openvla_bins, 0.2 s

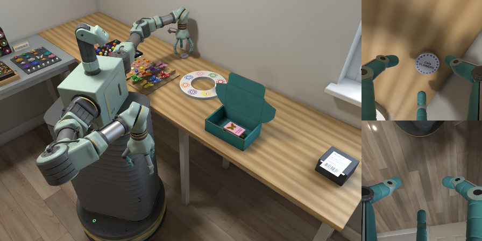R -140 162 1140, 3 75 66, 100 -5 2, 79, tips 0 -48 147, 41 24 147, -41 23 146. L 13 -468 1996, 2 76 65, -15 -64 75, 88, tips 0 52 147, 45 -26 146, -45 -26 146. Base. Camera 1032, -3 -75 -66

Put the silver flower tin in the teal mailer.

128 128 128 128 128 128 141 128 128 128 128 128 128 128 128 128 129 130 135 128 128 128 158 128 128 128 128 128 128 128 128 128 128 128 128
